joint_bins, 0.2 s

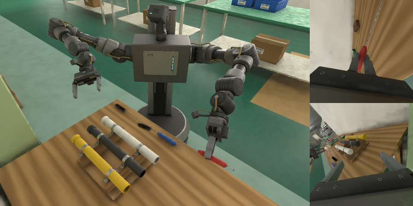R joints -4 114 13 143 -22 -32 -34, 509 -342 135, 93 24 -29, 15 -95 -29, 110. L joints 117 24 -123 72 -19 -6 -155, 833 174 127, 85 -33 -40, -30 33 -90, 16. Torso joints 442. Camera 1232 7 689, -76 -3 -64, -4 100 0

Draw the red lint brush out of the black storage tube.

128 128 128 128 128 128 128 255 128 114 123 110 105 152 132 0 128
